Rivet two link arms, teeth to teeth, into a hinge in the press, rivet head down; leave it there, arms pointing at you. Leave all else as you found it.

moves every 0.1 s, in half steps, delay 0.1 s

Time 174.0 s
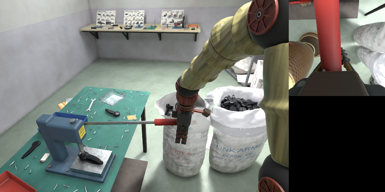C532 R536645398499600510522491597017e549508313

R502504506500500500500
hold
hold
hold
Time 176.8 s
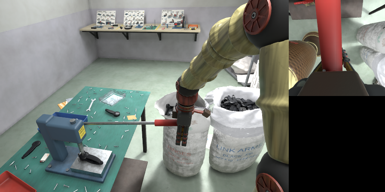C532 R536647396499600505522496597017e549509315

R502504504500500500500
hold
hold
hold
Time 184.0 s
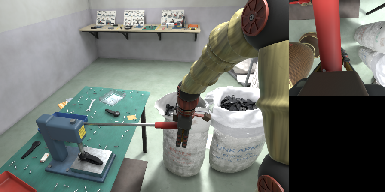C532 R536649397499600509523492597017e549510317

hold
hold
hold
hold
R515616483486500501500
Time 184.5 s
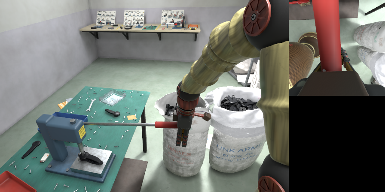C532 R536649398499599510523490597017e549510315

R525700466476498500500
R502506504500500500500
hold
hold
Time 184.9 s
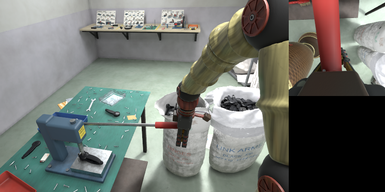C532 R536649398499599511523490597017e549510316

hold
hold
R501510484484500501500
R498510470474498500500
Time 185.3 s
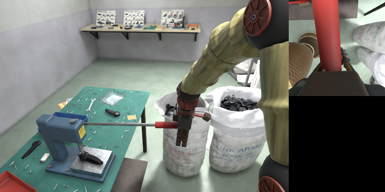C532 R536649398499599510523490597017e549510315

R498510476480498500500
hold
hold
R500510494
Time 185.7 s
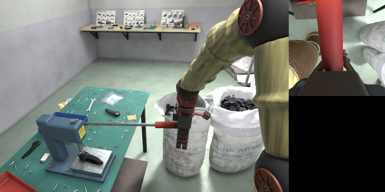C532 R536649394498600499523501597017e549510318

R502528494
R513620489500500494500
R523692482
R502508502500500500500
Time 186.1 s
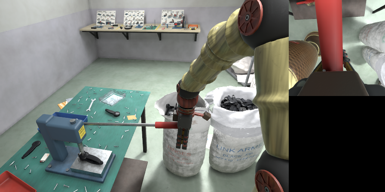C532 R536650395498600500523500597017e549510319

hold
hold
hold
hold
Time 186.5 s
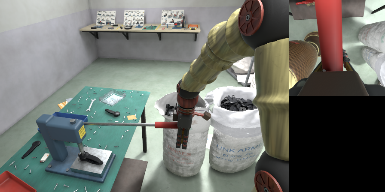C532 R536649395498600502523499597017e549510318

R517622491496500498500
R525698482494500496500
R502506504500500500500
hold
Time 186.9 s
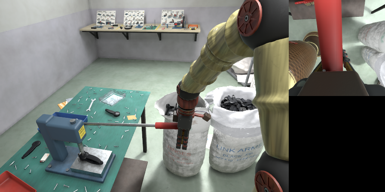C532 R536650395498600503523498597017e549510319

hold
hold
hold
R515622489492500499500
R524696478488500497500
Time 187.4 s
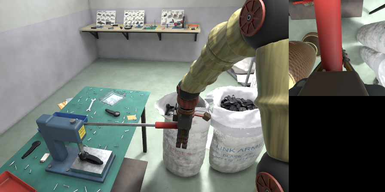C532 R536650396498600505523496597017e549510318

R502506504500500500500
hold
hold
hold
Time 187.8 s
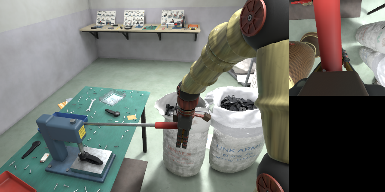C532 R536650396499600507523494597017e549510317

hold
R515622485488500499500
R524698472482498497500
R502506504500500500500
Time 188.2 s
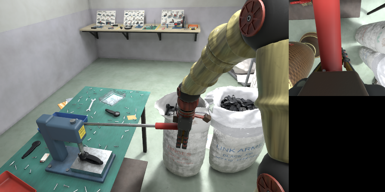C532 R536651397499600507523493597017e549510318

hold
hold
hold
hold
R515618485486500499500
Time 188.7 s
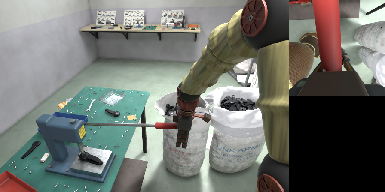C532 R536650397499600509523491597017e549510317

R524700470478498498500
R502506504500500500500
hold
hold
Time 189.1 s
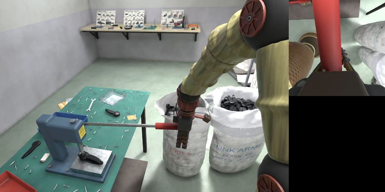C532 R537651397499600510523491597017e549510317

hold
hold
R513612485486500499500
R522700468476498498500
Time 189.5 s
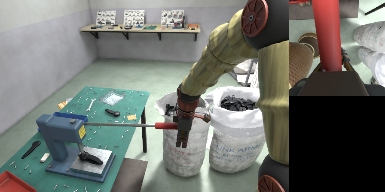C532 R537652397499599510523490597017e549510316

R502504506500500500500
hold
hold
R502512502
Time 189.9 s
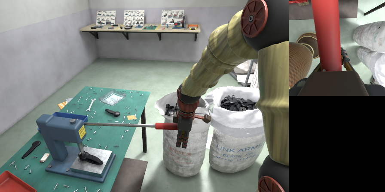C532 R537651398499599512523489597017e549510317

hold
R502512500
R501512488486500499500
R498512472474498498500
R496512474476498500500
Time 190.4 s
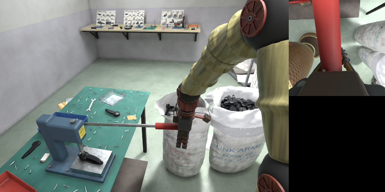C532 R537651396499600507523494597017e549510317

R497510484
hold
hold
R513620491500500494500
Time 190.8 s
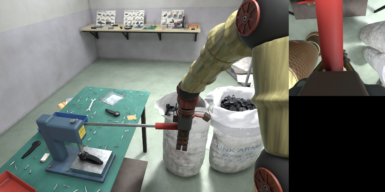C532 R536651394498600499523501597017e549511320

R521696486499498492500
R502506502500500500500
hold
hold
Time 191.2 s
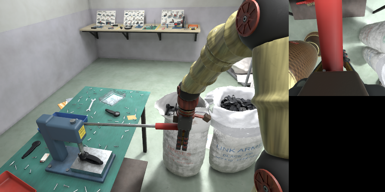C532 R536652395497600501523499597017e549511320

hold
R502510498
R504522498
R513610491496500496500
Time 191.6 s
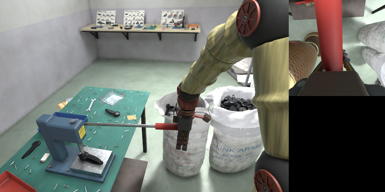C532 R536652395498600502523499597017e549511319

R523694482494500494500
R502506504500500500500
R502504506
hold
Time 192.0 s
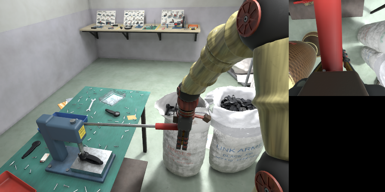C532 R536652396498600504523496597017e549511319

hold
hold
R515622489490500499500
R522698478486500497500
R502506504500500500500
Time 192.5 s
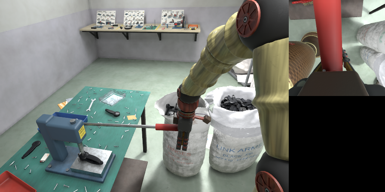C532 R537653396498600506523495597017e549511320

hold
hold
hold
hold
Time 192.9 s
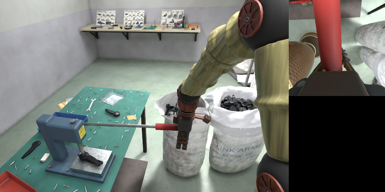C532 R537652396499600507523493597017e549511318

hold
R513618485488500499500
R520700472482498497500
R502506504500500500500
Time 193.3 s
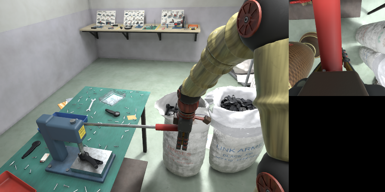C532 R537653397498600507523493597017e549511320

hold
hold
hold
hold
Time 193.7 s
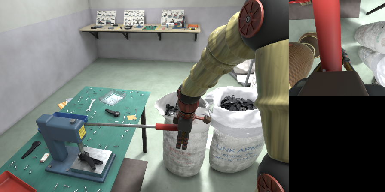C532 R537652397499600509523492597017e549511318

hold
R511612485488500499500
R520700470480498498500
R502504504500500500500
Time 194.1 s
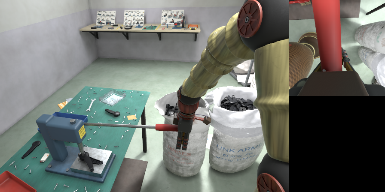C532 R537654397498600509523491597017e549511320

hold
R502514504
hold
R502512502
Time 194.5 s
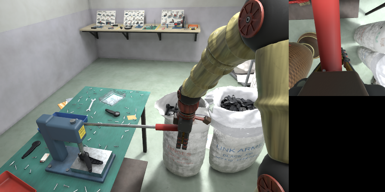C532 R537653397499599511523490597017e549511318

hold
R506548496492500501500
R513638481482500499500
R518694469474498498500
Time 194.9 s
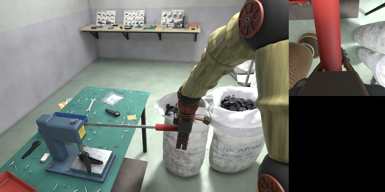C532 R537654397498599510523490597017e549511319

R502510506500500500500
hold
hold
hold
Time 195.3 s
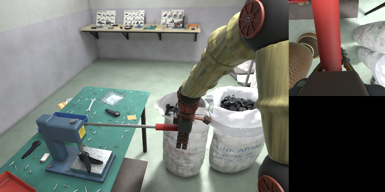C532 R537653398499599512523489597017e549511318

hold
R499512484482500501500
R496512470470498500500
R496512476476498498500
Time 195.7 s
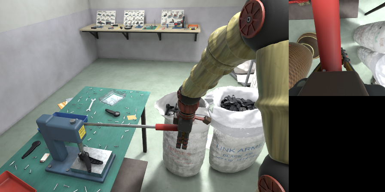C532 R537653397499600508523492597017e549511318

hold
hold
R498510496
hold
